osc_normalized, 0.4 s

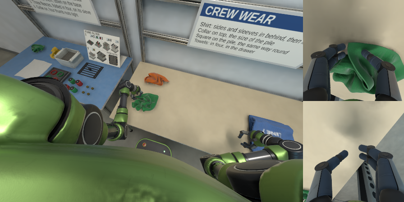R 347 -553 953, 0 0 -100, -85 -53 0, 26, tips 0 -22 146, 12 21 147, -12 21 146. L 517 296 825, 0 0 -100, 69 -72 0, 38, tips 0 28 145, 12 -27 147, -12 -27 147. Base. Head 17 63. Camera 93 18 1690, 43 13 -89, 30 -96 0

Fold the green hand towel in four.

[0.000, 0.000, 0.000, 0.000, 0.000, 0.000, 0.60, 0.000, 0.000, 0.000, 0.000, 0.000, 0.000, 0.000, 0.000, 0.000, 0.005, 0.002, -0.016, 0.000, 0.000, 0.000, 0.39, 0.000, 0.000, 0.000, 0.000, 0.000, 0.000, 0.000, 0.000, 0.000, 0.000, 0.000, 0.000, 0.000, 0.000]
